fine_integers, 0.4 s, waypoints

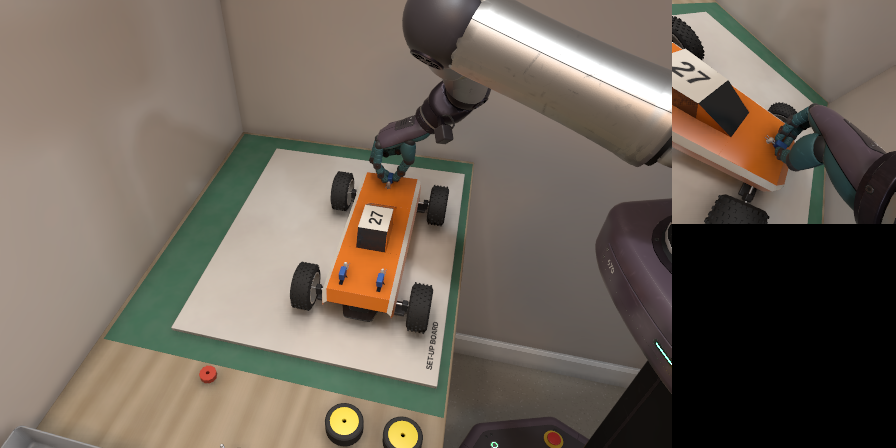R 334 -469 115, 4 -1 -100, 95 -31 4, 5, tips 14 38 124, 23 58 125, 5 57 124, -10 43 56, -22 41 51. Base. Camera 497 334 759, -4 -72 -69, -100 8 -2
33409,-46861,11500,25190,18278,434,499,1409,3771,12369,2307,5803,12494,518,5737,12449,-997,4260,5595,-2175,4150,5119,0,0,0

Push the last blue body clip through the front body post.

33227,-47271,11527,25197,18328,494,0,1615,5177,11870,2205,5036,12211,516,4964,12091,-1008,4283,5560,-2124,4106,5162,2,18,11
